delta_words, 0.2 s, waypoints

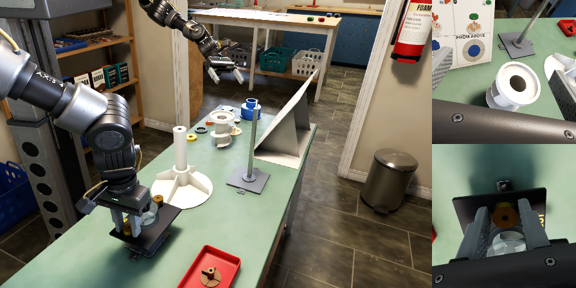R -190 511 480, 0 100 0, -95 0 32, 33. L 62 370 1140, 42 41 -81, -84 -17 -52, 110. Base. Camera 1356, 1 51 86, 100 -2 0

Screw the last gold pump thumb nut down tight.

R right 3 ccw 51 close 3 L down 1 away 1 B500500500
